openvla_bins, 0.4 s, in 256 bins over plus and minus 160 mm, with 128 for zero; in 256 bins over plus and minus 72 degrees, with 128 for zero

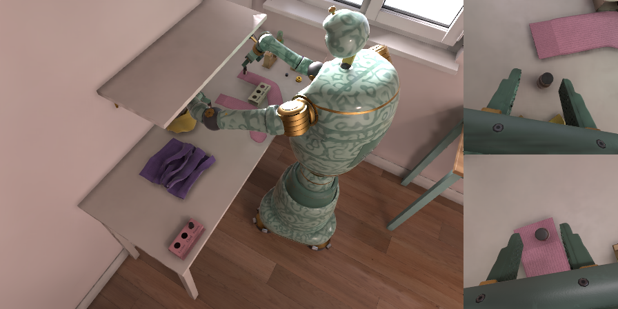R 84 -512 1709, -42 23 88, 58 -68 45, 48. L -136 -287 1559, 47 9 88, 64 66 -41, 49. Base. Camera 1226, 2 -55 -83

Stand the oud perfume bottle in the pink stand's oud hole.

129 136 136 128 128 128 112 134 136 130 128 128 128 115 128 128 128
